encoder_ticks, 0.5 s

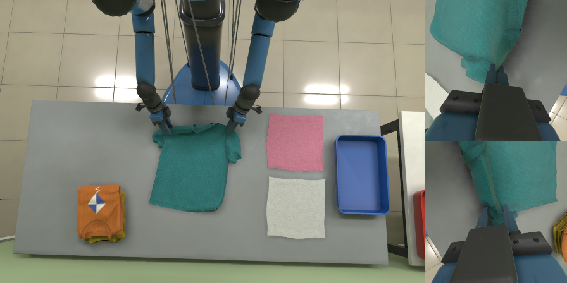R joints -2 -35 106 28 -40 -105, 309 -140 39, 53 32 -78, 84 -10 53, 30. L joints -9 -36 106 24 -36 -97, 301 129 36, 54 -32 -78, -84 -9 -54, 6. Torso joints 787. Base. Camera 600 58 1452, -17 0 -99, -3 100 1
2025,1649,3255,2371,1594,856,30,1950,1639,3250,2321,1644,941,6,787,0,0,2048

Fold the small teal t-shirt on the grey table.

2087,1622,3317,2328,1490,850,33,1950,1640,3250,2322,1643,941,4,787,0,0,2048
